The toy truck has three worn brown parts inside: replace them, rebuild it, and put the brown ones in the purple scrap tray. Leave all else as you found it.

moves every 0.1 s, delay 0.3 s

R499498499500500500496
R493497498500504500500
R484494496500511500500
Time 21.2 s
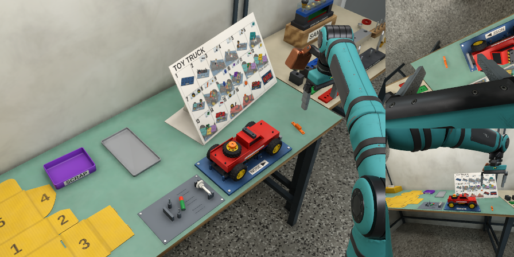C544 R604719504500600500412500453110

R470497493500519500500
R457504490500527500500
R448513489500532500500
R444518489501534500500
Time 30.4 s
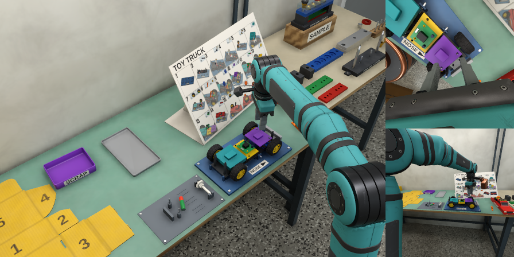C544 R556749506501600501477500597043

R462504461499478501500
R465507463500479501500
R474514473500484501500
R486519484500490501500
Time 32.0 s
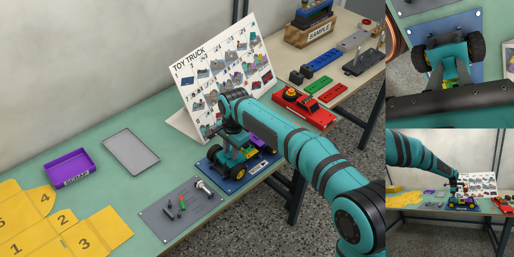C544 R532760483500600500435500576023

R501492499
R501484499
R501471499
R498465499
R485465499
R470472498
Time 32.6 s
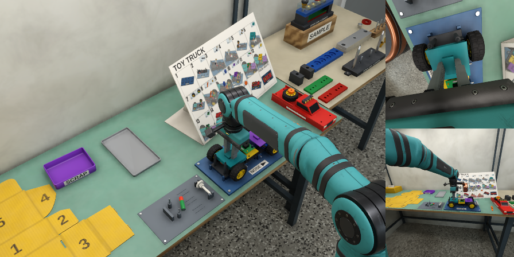C544 R533758483500600500435500576023

R454483497
R444490496
R439497495
R438503495
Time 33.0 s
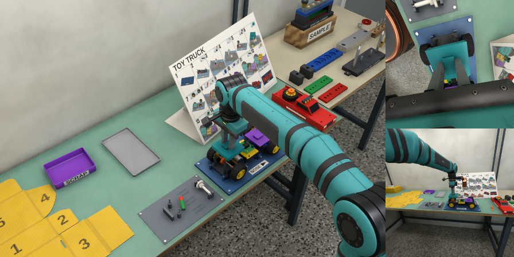C544 R526745483500600500435500576023

R441513495
R445523496
R456538497
R468547498
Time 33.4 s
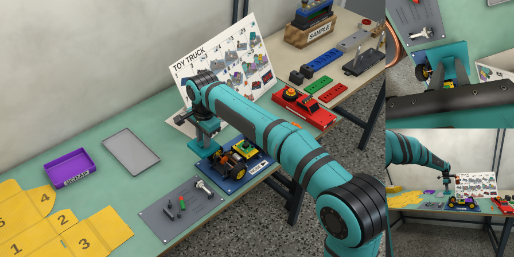C544 R506745482501600500435500576023

R482548498
R492541499
R498530499
R500521499
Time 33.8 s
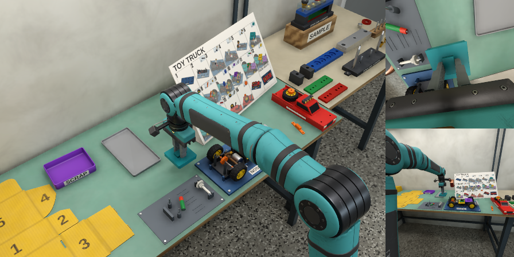C544 R489757481501600500435500576023

R501511499
hold
hold
hold
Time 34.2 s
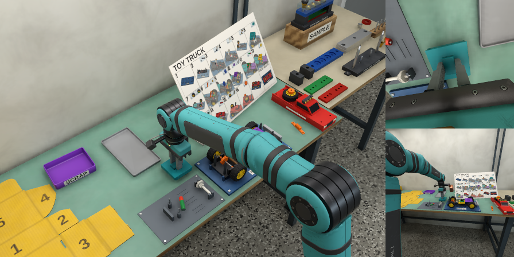C544 R486770480500600500435500576023

hold
hold
R501499500
hold
hold
R501499500500500500513
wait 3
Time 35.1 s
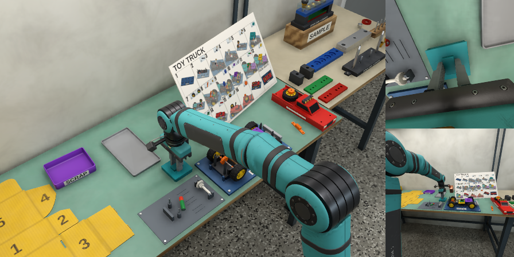C544 R486772480500600500435500576023

R502490500
R502476500
R510461501500500500478
R522454502
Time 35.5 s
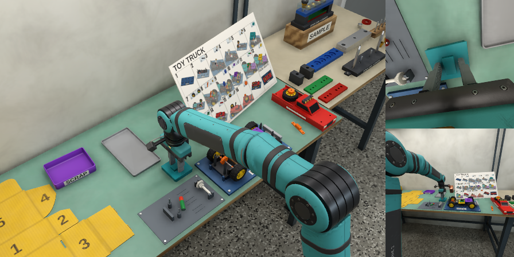C544 R486771481500600500435500576036

R537456505
R550467508
R558479509
R562489510
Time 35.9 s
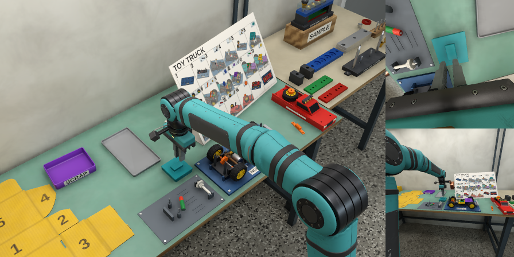C544 R493756482500600500435500576014

R562496510
R562502510
R552508508
R536515505
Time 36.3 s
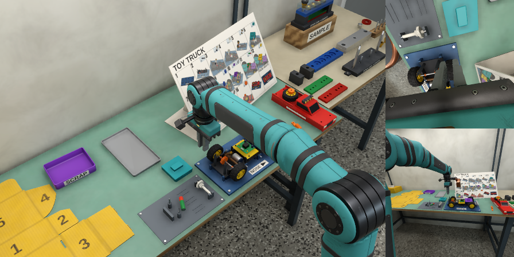C544 R512751485500600500435500576014

R519515502
hold
hold
hold
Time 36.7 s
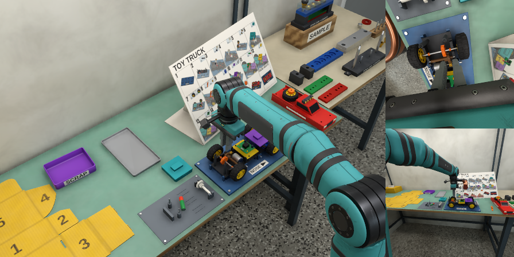C544 R530756488500600499435500576014

R500499499
hold
hold
R500499499
hold
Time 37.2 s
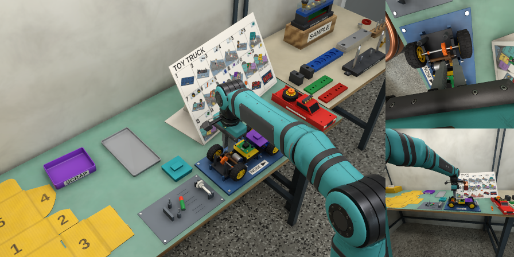C544 R530756488500600500435500576014

hold
R500508499
R499516498
R499519498
R500514499
R501508499
hold
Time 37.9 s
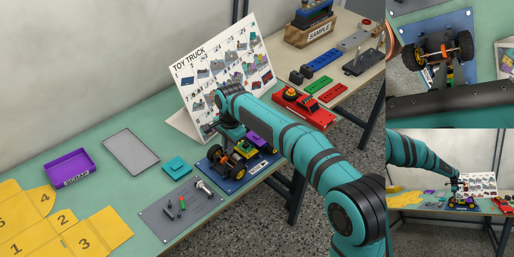C544 R530761488500600500435501576014

hold
hold
R500498500500500500486
hold
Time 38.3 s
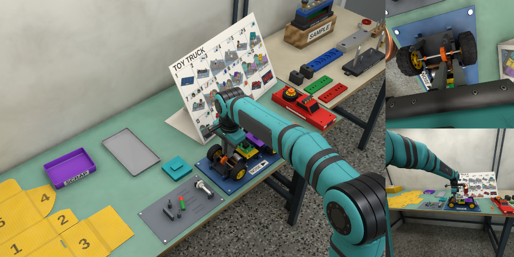C544 R530764488500600500435500576014

R500499499
hold
R500496499
R500491499
R500485499
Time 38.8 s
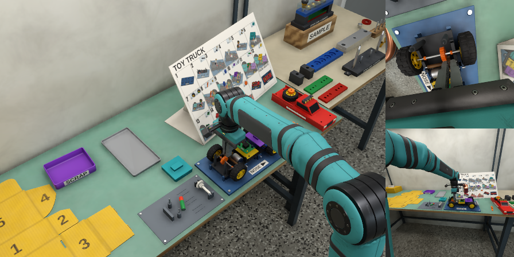C544 R530763488500600500435501576005

R501482499
R500475499
R499464500501500501500
R489458499501501501500
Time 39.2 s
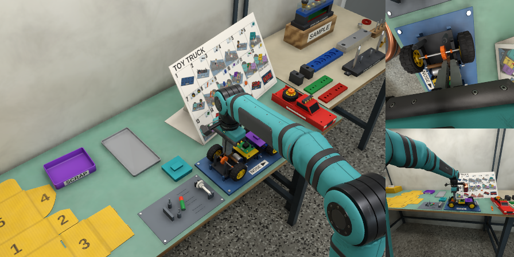C544 R530759488500600500435501576005

R473460498502501501500
R455473498502501501500
R443487498502501502500
R438498497502501503500
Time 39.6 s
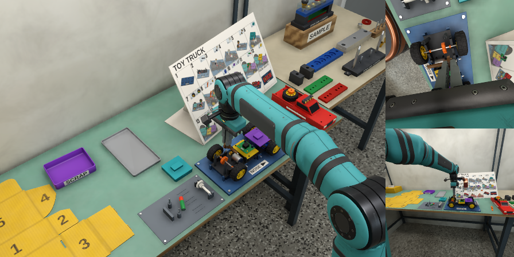C544 R526746487499600501435499576005

R436503497502501503500
R435505496502501502500
R435505497502501502500
R435506497502501503500
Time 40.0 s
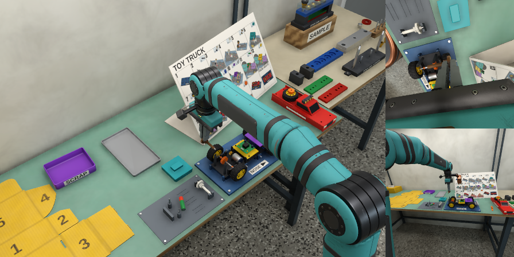C544 R504744487498600504436495577005

R435505497502501503500
R435505497502501503500
R435505497502501502500
R436506498503501503500
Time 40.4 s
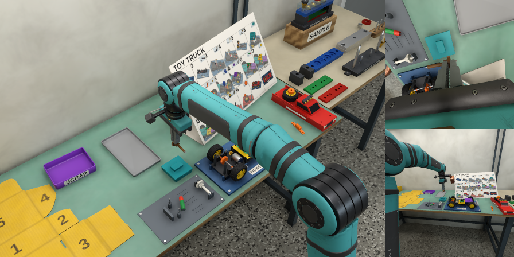C544 R480746486495600506438492578005

R436505498503501503500
R437505498503501503500
R436505497502501502500
R436505497502501502500
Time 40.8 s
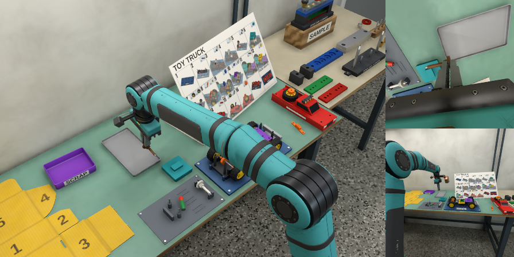C544 R456748485493599510439488578005

R436505497502501502500
R437504498502501503500
R437504498502501503500
R437506498503501503500
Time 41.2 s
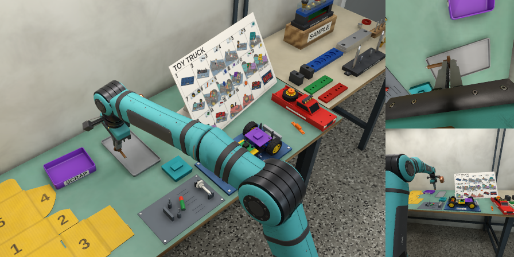C544 R431751485492599513440485579005

R437508497503501502500
R444513498503501502500
R456518498502501502500
R473517499
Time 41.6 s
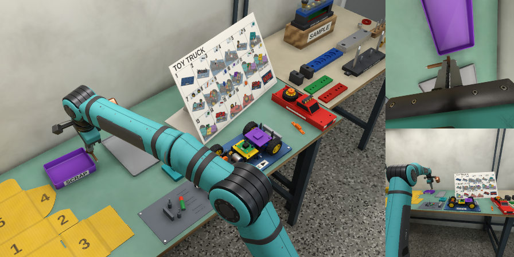C544 R410753484489598515441481579005

R488509499
hold
R501498500500500501500
hold
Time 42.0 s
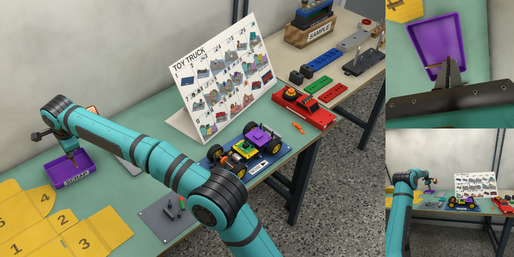C544 R395759484488598518443479579005

hold
R502511500501500501500
R502522499
R502526499501500501500
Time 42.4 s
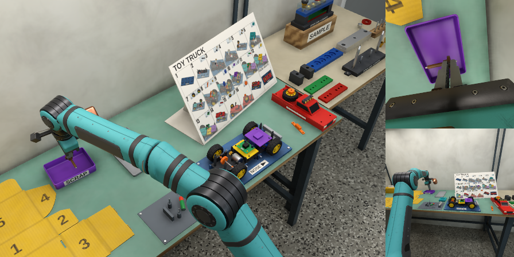C544 R394760484487598518443478579005

R501521499
R501511500
R501504500
hold
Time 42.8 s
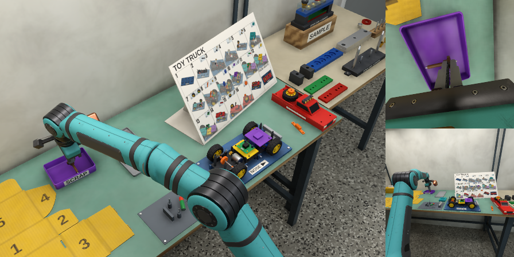C544 R395768484486597519443477579005

hold
hold
hold
R502498500
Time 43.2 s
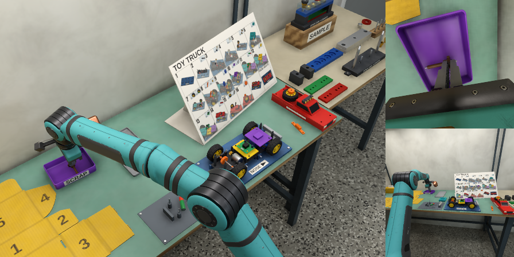C544 R395770484486597519443477579005

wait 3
R502498499500500500510
R502498499500500500508
hold
R501498500
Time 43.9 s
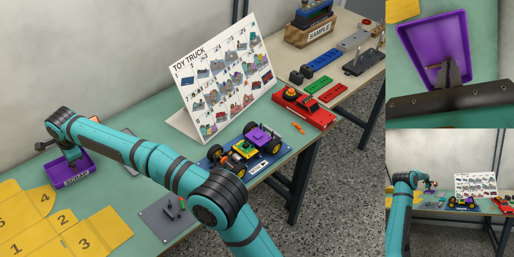C544 R395770484486597519443477579015

R501497500
R503490499
R508483498
R525479495499500499500
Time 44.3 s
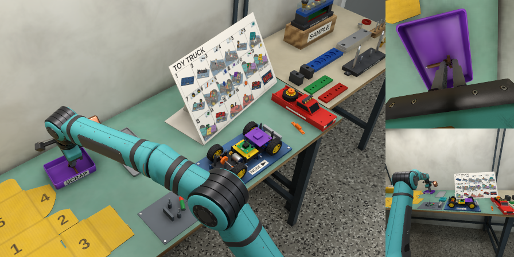C544 R395769484487597519443477579013

R542481492498499499503
R557484489497499498500
R562488487497498498500
R564491486497499497500
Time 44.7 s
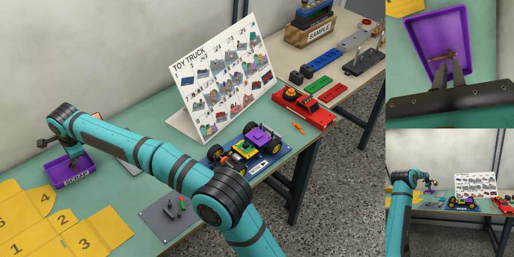C544 R402764482487598518443478579016

R564493487497499497500
R564494486497499497500
R565495487497498498500
R565495487497498498500
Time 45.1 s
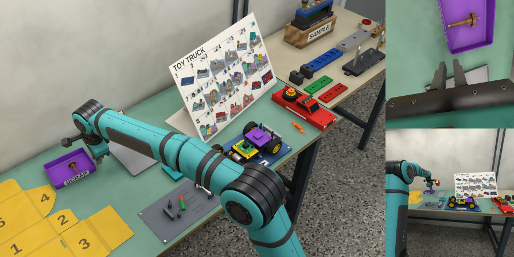C544 R425761477490599514441483579016

R565495487497499497500
R564496487497499497500
R564496487497499497500
R565496487497498497500
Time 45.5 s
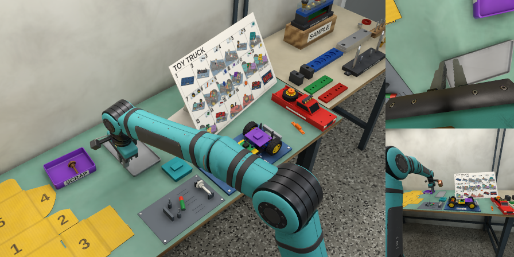C544 R449759473492599510439487578016

R565497487497499497500
R565498487497499497500
R565499487497499497500
R565501487497498497500
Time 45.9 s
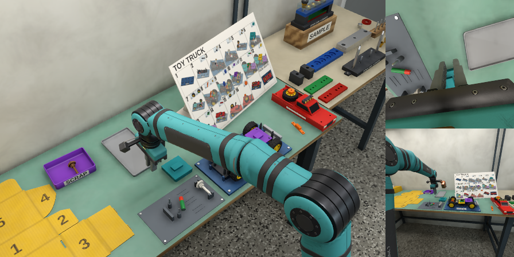C544 R469759469494600506437491577016

R562503487497498497500
R553507489497499497500
R541510491
R524508495499500498500
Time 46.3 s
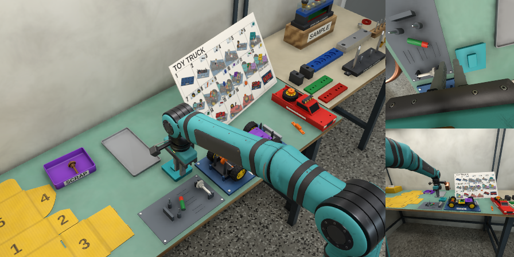C544 R496759463498600502435497576016

hold
R502499499
hold
hold
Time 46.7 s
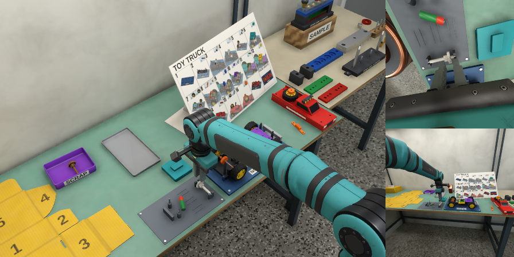C544 R507762461500600500435500576016

hold
hold
hold
R500499499
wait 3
R500506500
R500513500
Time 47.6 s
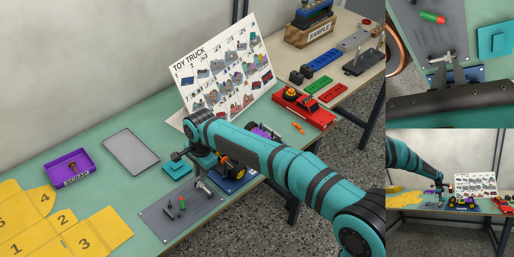C544 R507762461500600500435500576016

R500516499
R501513499
R501507499
hold
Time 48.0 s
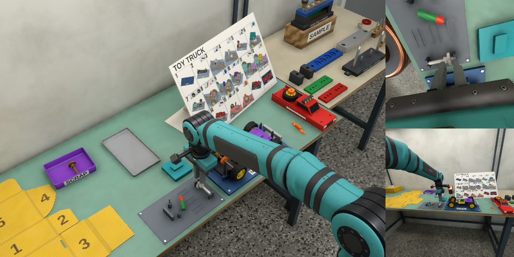C544 R506766461500600500435500576016

hold
R500499499500500500484
hold
hold
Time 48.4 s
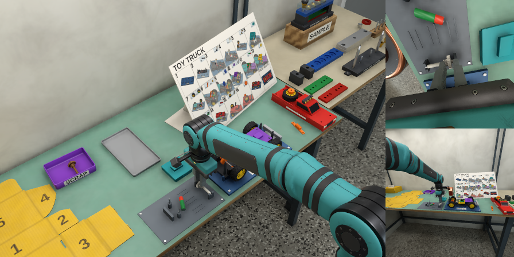C544 R507768461500600500435500576016

hold
R501497500
R501490500
R501479500
R503463502
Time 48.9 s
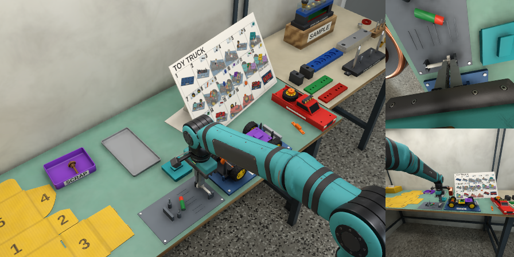C544 R507768461500600500435500576005

R507451507
R516450517
R525456527
R533469537
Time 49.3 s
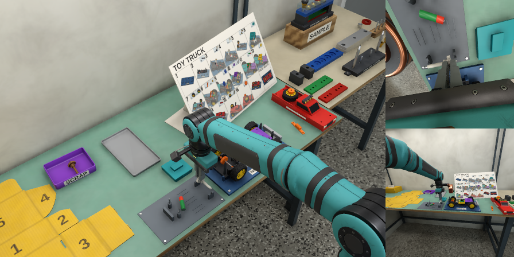C544 R507757462500600500435500576005

R538479542
R540492544500500500500
R538502542
R530515532
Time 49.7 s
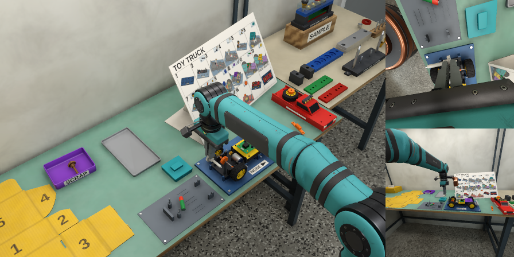C544 R516745472500600500435500576005

R519524520
R509528509
R503527502
R501518499
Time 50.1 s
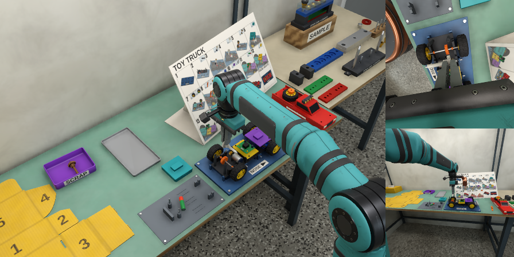C544 R529748487500600499435500576005

hold
hold
hold
hold
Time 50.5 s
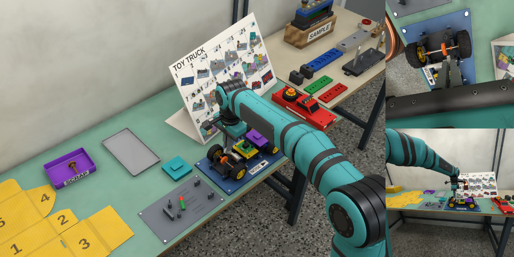C544 R530756488500600500435500576005

R499503499
R499508499
R499512499
R500513499
R500512499
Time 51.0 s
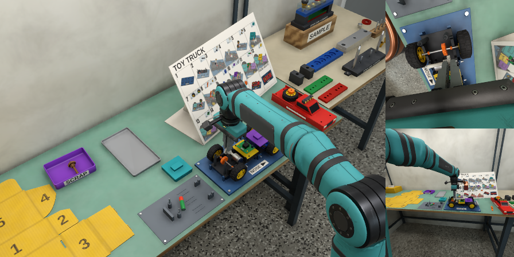C544 R530757488500600500435500576005

R500511499
R500507499
hold
R500500499
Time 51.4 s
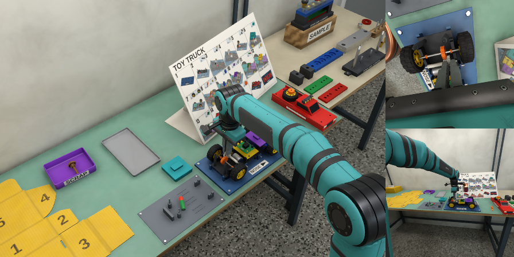C544 R530762488500600500435500576005

hold
hold
R500499499500500500510
R500499499500500500508
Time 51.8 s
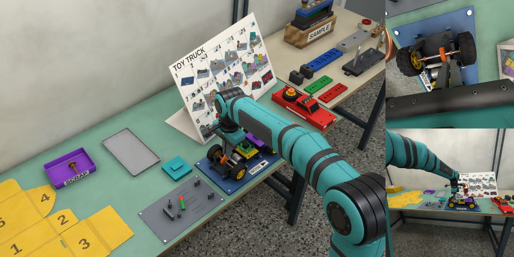C544 R530763488500600500435500576005

hold
hold
hold
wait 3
R501494500
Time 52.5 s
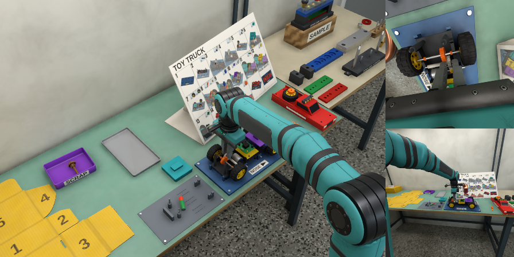C544 R530763488500600500435500576013

R501485500
R499475499
R495467498
R483468496500500500529
R466475493
R451485491
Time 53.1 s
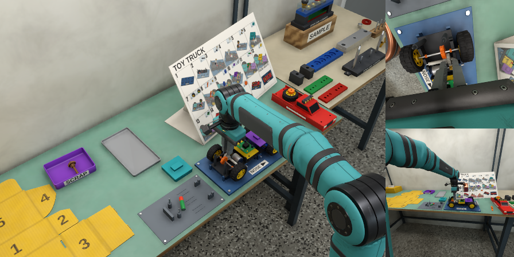C544 R530758488500600500435500576013

R443492490
R441498489
R440504489
R444514489
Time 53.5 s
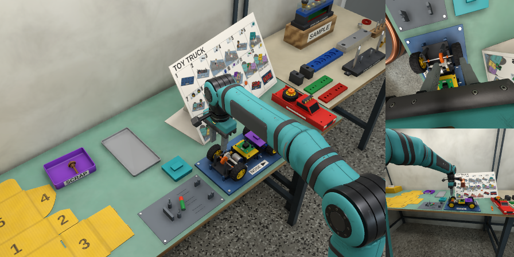C544 R517749486500600500435500576042

R449526491
R462534492
R476538495
R490529497
